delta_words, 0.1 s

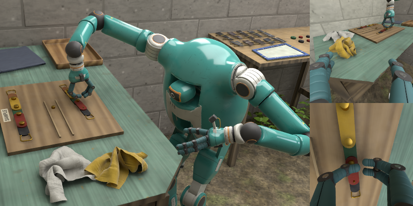R -258 805 1490, 13 99 7, 83 -15 54, 4, tips 0 -11 130, 12 10 131, -12 10 131. L 174 746 1119, -92 33 19, 23 8 97, 126, tips 0 75 145, 12 -74 147, -12 -74 147. Base. Camera 850, 4 48 88, 100 -9 0

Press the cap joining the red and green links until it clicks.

R right 4 down 3 away 3 tipaway 1 tipright 1 close 4t500504500i500495500m500495500 B500500500
